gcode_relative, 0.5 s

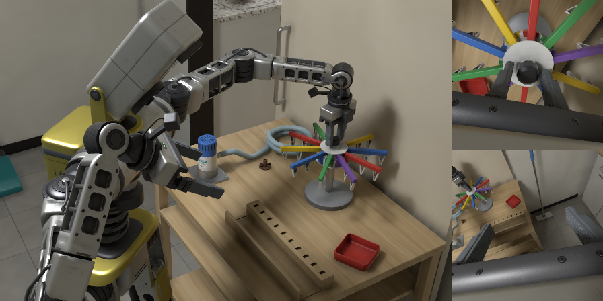R 320 -152 546, 58 60 -55, 70 -72 -5, 110. L 404 577 215, 0 0 -100, 40 92 0, 42. Base. Camera 730 -1023 1236, -32 77 -55, 92 39 1

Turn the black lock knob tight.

T2 G91 G1 X0.4 Y0.1 Z0.1 A-0.2 B0.3 C-2.7 S0.0
